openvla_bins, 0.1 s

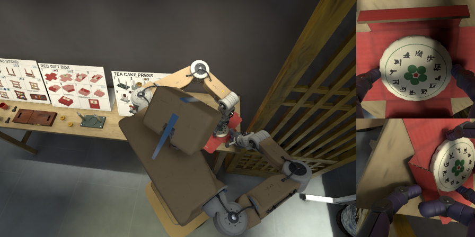R 311 122 1186, -11 7 99, -34 -94 3, 0, tips 0 0 146, 0 12 108. L 257 63 1237, 5 48 88, 70 -64 31, 94, tips 0 56 147, 0 -55 147. Base. Camera 1148, -5 -48 -88

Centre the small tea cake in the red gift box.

128 128 128 128 128 128 0 128 128 128 128 128 128 128 128 127 128 128 128 195 128 129 128 128 125 128 128 128 128
